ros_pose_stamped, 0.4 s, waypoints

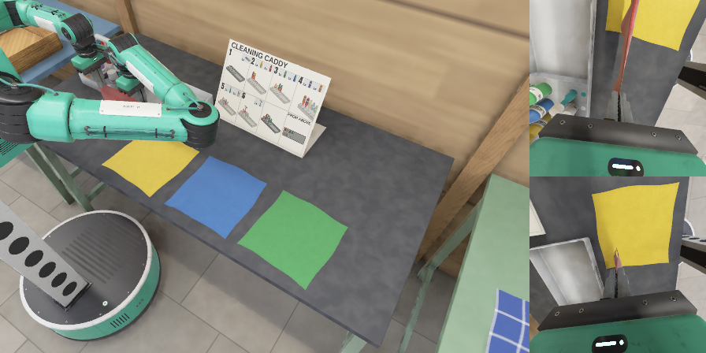R 429 -202 194, -1 0 -100, -100 0 1, 2. L 429 -1 195, -1 0 -100, -100 1 1, 3. Base. Camera -157 -1048 1008, 52 32 -79, 52 -85 0
right_pose: {position: {x: 0.4286, y: -0.2016, z: 0.1937}, orientation: {x: 0.707, y: -0.707, z: -0.003, w: 0.001}}
right_gripper: {position: 0.0024}
left_pose: {position: {x: 0.4291, y: -0.0010, z: 0.1950}, orientation: {x: 0.704, y: -0.711, z: 0.000, w: 0.003}}
left_gripper: {position: 0.0025}
base: {forward: 0.0000, left: 0.0000, turn_left: 0.000}

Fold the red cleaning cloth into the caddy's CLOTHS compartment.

right_pose: {position: {x: 0.4282, y: -0.2010, z: 0.1934}, orientation: {x: 0.707, y: -0.707, z: -0.003, w: 0.001}}
right_gripper: {position: 0.0031}
left_pose: {position: {x: 0.4286, y: 0.0006, z: 0.1942}, orientation: {x: 0.704, y: -0.711, z: -0.001, w: 0.003}}
left_gripper: {position: 0.0024}
base: {forward: 0.0000, left: 0.0004, turn_left: 0.000}
